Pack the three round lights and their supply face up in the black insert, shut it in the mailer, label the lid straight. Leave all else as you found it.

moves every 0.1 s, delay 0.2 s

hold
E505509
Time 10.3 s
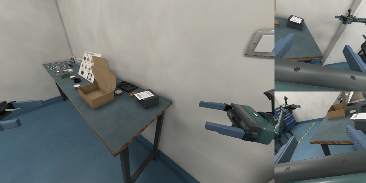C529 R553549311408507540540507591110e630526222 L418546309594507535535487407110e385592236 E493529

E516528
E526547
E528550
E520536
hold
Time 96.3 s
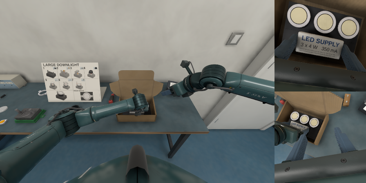C541 R539579347464576555583500555062e622540277 L499627350492586550600508503096e432577301 E500541

L504503497499500500500e503494504
L503503498495500497500e500492505
L501505501490500495500
L499507503487500494500
L498507502487500494500
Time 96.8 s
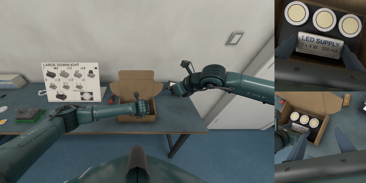C541 R539579347464576555583500555062e622540277 L500630350493588547600506504096e432574303 E500541

L499507501492500496500
L499507501497500498510
L500504500500500500508
L499502500
hold
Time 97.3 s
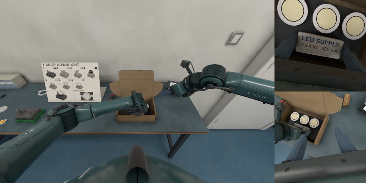C541 R539579347464575555583500555062e622540277 L500634351499594534600500503103e431574302 E500541

R499497500500501500508 L499499500
R493480499498506499500 L498484500
R485461498496511498500 L497467501501501500496
R480451496495513497500 L493456500502503499500
R481454496495513497500e474472530 L488455499502504499496
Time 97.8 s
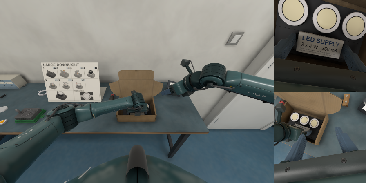C541 R537574347468577555586500551070e619537282 L499629350499594534600500503100e430572303 E500541

R488470498496509498500 L482455498504506499500
L479454497505508499496
L477454496505508499500
L477454497506508500496
L477455497506509500500
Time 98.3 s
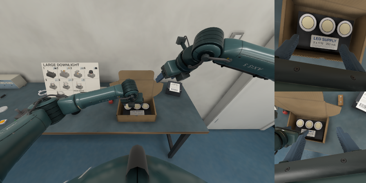C541 R531558346478581554593500537070e612530290 L491606350505591541600498493092e416562304 E500541

R500500499 L477455496505509499496
L476454496505508499500
L477454496506508499496
L477454496506509499500
L477454496506509499496
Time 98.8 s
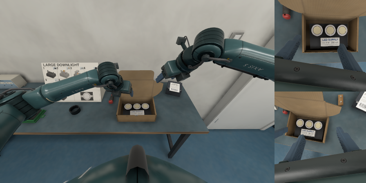C541 R531559345478581554593500537070e612530290 L479582348513587548597498477080e401552299 E500541

L477454496505508499500e475478485
L479458497505508500496
L486473498503505500500
L495490499
R500500501
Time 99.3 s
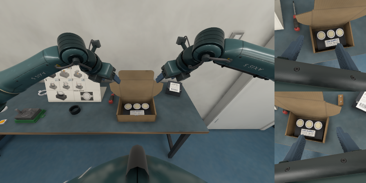C541 R531558346478581554593500537070e612530290 L467559346522581554593500463072e390543292 E500541

hold
hold
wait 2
L500501500
hold
hold
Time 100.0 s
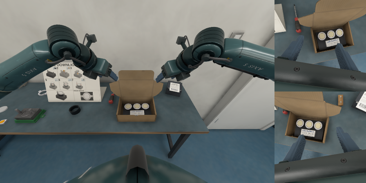C541 R531558346478581554593500537070e612530290 L467558346522581554593500462072e390543292 E500541

hold
R500503500 L500502500
R500509500e500508500 L500509500e500509500
R500518500e500517499 L500518500e499518499
R500524500e500523499 L500524500e499524499
R500524500e500524500 L500523501e500524500
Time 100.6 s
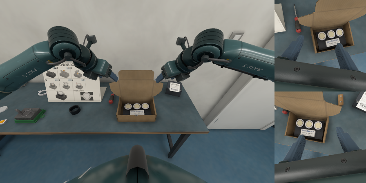C541 R531559346478581554593500537070e612531290 L467559346522581554593500462072e389544292 E500541

R500520500e500521500 L500520500e500521500
R500514500e500516500 L500514500e500516500
hold
hold
hold
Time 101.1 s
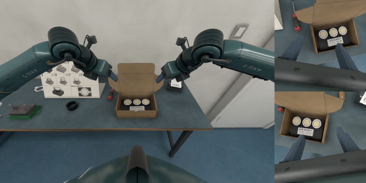C541 R531559346478581554593500537070e612530290 L467559346522581554593500462072e390543292 E500541

hold
R503501513497487496460 L498501510497511505460
R507500527495474492460 L495501521494521509460
R509500534493467490460 L494502527492526511460
R509502533493466490465 L493502526492527512468
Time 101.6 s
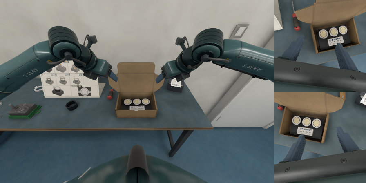C541 R532559349475583550588498548064e611530291 L466559349523583550588503453062e391542294 E500541

R509503532493466490500 L493502524493527512500
R509506532494467490500 L493503524493527512500
R508510532494467489500 L494506526493527512500
R507514532494468489500 L494508526493526512500
R505519530495470490500 L495510524493524511500
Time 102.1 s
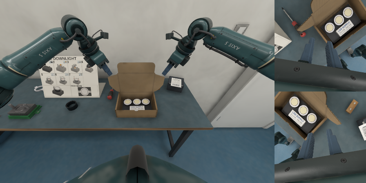C541 R537561366470593521545494589025e598530301 L463560362523594525555508417025e401538301 E500541

R503522528495472492500 L495512522494523511500
R502518520496480494500 L496516523494524511500
R501509510499490496500 L497521525494525512500
L499518519495519509500
L500508509498509505500
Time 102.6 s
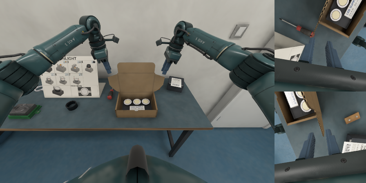C541 R538570379478598499500501600025e577529310 L461567374511599505513503401025e420533310 E500541

R501499500500501500500 L499502502500502501500
hold
hold
hold
hold
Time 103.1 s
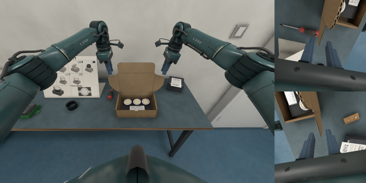C541 R539570379479598500500500600025e577529310 L461571377506600500500500400025e425532311 E500541

R499512499500500500497 L500511500500500500497
R498523498 L501523500
R497527498500500500497 L501527501500500500497
R496521499 L501522501
R496515499500500500497 L501515500500500500497
